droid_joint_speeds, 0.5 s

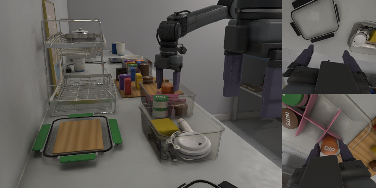R joints -2 7 -16 85 -36 -79 8, 371 -151 65, 0 0 -100, 70 -72 0, 59. L joints 3 3 20 98 8 -102 -29, 419 409 197, 0 0 -100, 0 -100 0, 94. Torso joints 757. Base. Camera 674 758 324, -20 -93 -29, -98 21 0

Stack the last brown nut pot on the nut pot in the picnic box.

[-0.13, -0.21, 0.47, 0.32, -0.18, -0.33, -0.10, 0.24, 0.00, 0.00, 0.00, 0.00, 0.00, 0.00, 0.00, 0.00, 0.000, 0.000, 0.000, 0.000]
